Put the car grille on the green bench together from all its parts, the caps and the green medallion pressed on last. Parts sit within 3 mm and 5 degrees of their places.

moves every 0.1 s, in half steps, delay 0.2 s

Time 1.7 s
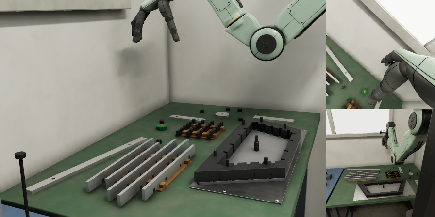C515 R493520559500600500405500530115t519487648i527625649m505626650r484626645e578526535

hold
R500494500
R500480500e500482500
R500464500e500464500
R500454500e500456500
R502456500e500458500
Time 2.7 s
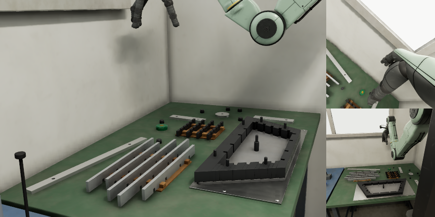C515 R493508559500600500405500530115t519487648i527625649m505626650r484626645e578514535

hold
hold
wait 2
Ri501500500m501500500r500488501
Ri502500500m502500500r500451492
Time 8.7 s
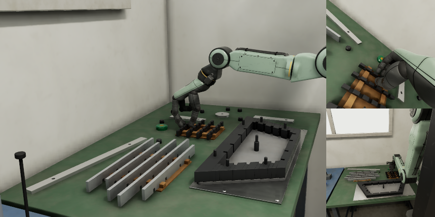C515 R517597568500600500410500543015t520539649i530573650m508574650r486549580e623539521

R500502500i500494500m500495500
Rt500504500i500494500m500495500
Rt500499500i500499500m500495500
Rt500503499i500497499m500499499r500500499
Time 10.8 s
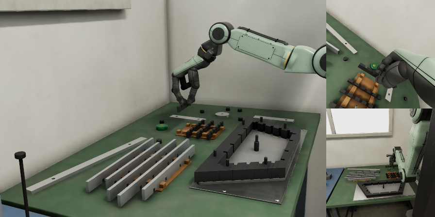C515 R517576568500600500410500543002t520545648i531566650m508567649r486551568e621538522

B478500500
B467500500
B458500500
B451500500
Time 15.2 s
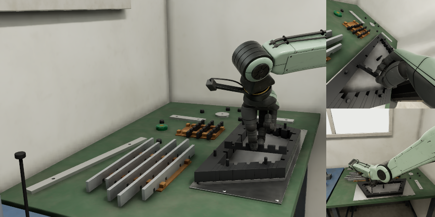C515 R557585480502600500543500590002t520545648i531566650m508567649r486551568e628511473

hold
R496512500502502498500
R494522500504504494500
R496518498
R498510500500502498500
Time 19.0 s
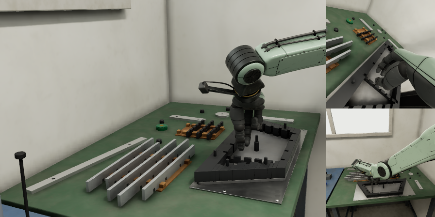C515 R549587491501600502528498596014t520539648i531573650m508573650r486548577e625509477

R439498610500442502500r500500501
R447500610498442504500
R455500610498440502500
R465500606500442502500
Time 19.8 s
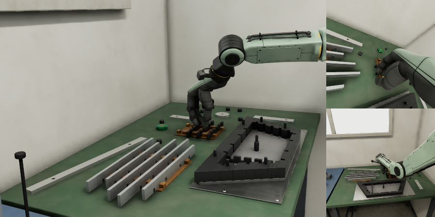C515 R527586537501600500446500584014t520539648i531573650m508573650r486548580e631516502

R494512576498456502500
R496518572498458502500
R498518558500466502500
R502518542500476502500
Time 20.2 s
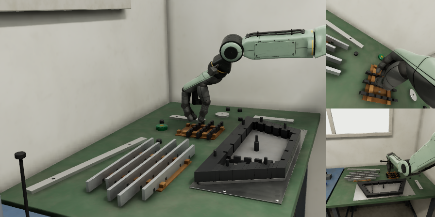C515 R525587555501600500420500559014t520539648i531573650m508573650r486548580e632514514

R502514522500488502500
hold
R500500500
R500500500500500500500
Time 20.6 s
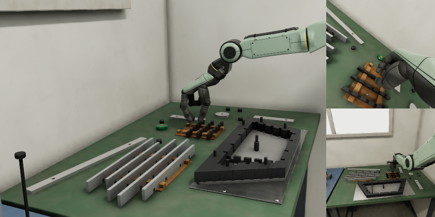C515 R525591564500600500410500543014t520539648i531573650m508573650r486548580e631510522

hold
hold
hold
R500510500
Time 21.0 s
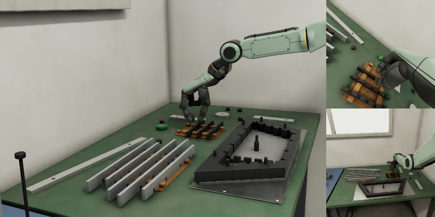C515 R525591564500600500410500543014t520539648i531573650m508573650r486548580e630510523

R500522500498500500500
R500526500
R500522500
R500518500
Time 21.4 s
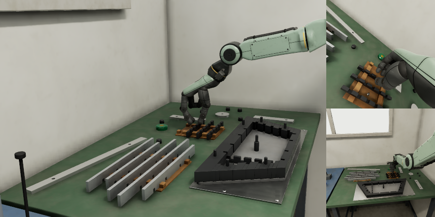C515 R525593564500600500410500543014t520539648i531573650m508573650r486548580e629508523

R500512500i500498500m500499500
R500506500t500503500i500495500m500495500
Ri500495500
Rt500503500i500495500m500495500
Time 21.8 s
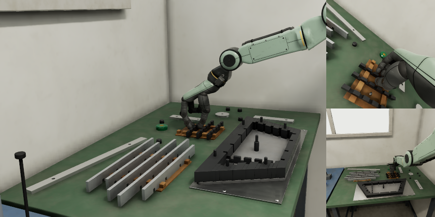C515 R525597564500600499410500543014t520539648i531573650m508573650r486548580e626505525

Rt500503500i500494500m500495500
Rt500503501i500494500m500495500
Ri499499500m499500500
Rt500505498i499496498m500498498r500500499
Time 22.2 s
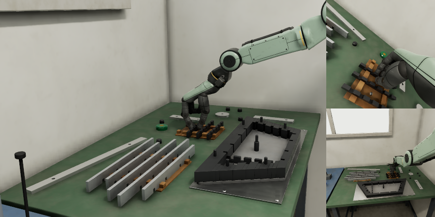C515 R525597564500600499410500543006t520542648i531567650m508567650r486548580e626504525

Rt501512496i498493497m499495497r500500497
Rt502516494i498490496m500491496r500500496
R500494500
R502486498t502516494i497489496m499491496r500500496
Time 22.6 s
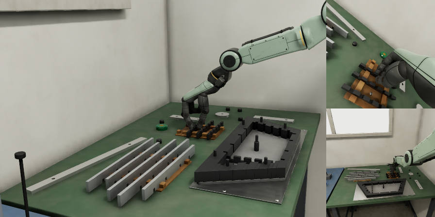C515 R525598564500600499410500543003t519544648i531566650m508567650r486548579e626504525

R510478494500494500500
R516472490500488500500r500500497
R522470488500484498500i498488496r500501497
R528464484500478500500
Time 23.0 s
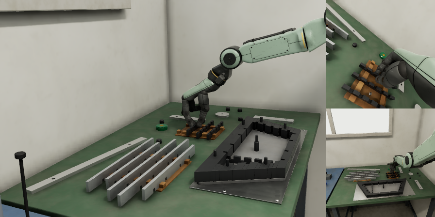C515 R525595564499600500409500541002t520545648i531566651m508565649r486548574e629508523

R538464478500470500500m500493497r500501497
R542464474498464500500
R550464468498456500500t502517494i498490496r500501497
R568470460498446500500
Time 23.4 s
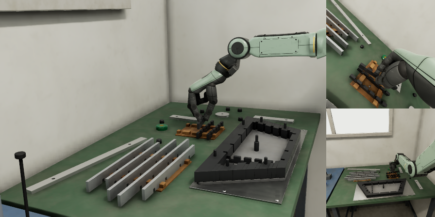C515 R532588560500600500403500525002t519544648i531565650m508565649r486549571e640518521

R578478452498436498500
R582488450498432498500r500502499
R582498448496432498500
R582504448496432498500
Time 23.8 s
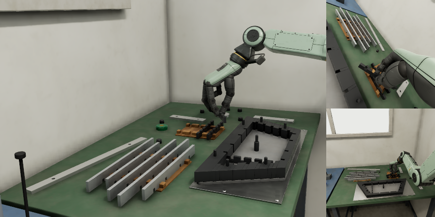C515 R546581551499600500401499486001t519544648i531564650m508565650r486550568e651526519

R582504448498430498500
R584510448498430496500
R578514452498436496500
R566518460498446496500
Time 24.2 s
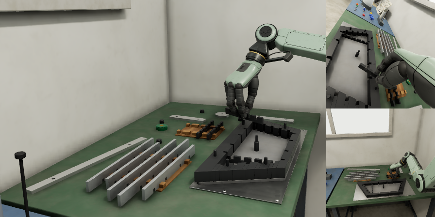C515 R564581539499600500421499438001t519544648i531564650m508565650r486552567e658530518

R548518470498458496500
R528516482498476498500
R514510492498488498500
hold
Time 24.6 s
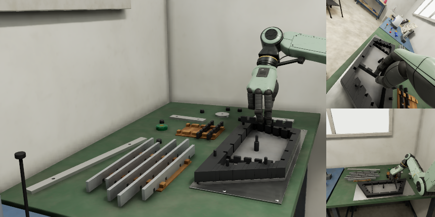C515 R578584530501600500453500412001t519544648i531564650m508565650r486552567e661532516

R500500500
hold
hold
hold
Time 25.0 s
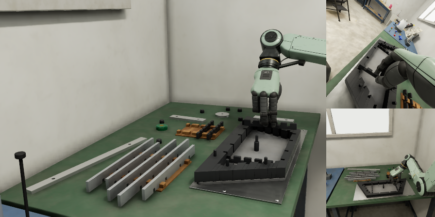C515 R580585529501600499457500410001t519544648i531564650m508565650r486552567e661532515

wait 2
R498508498494502500500
R498516498488502500500
R500518500
R500512502496500500500
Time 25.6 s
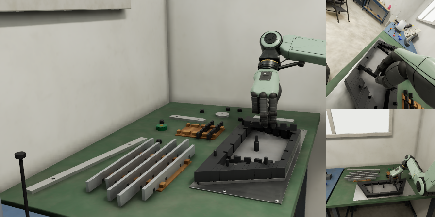C515 R580587529502600496457497410001t519544648i531564650m508565650r486552567e661532516

R500506502
R502504504
R504504506
R502504506502500500500
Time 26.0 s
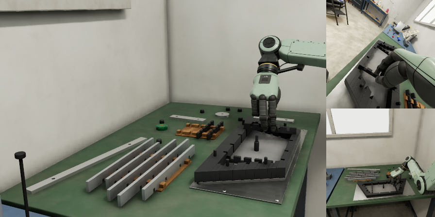C515 R580589529501600493457494410001t519544648i531565650m508565650r486552567e660531517

R500504506504500504500t503517494
R496502504504500510500
R496500500504500508500
R498502496502500504500
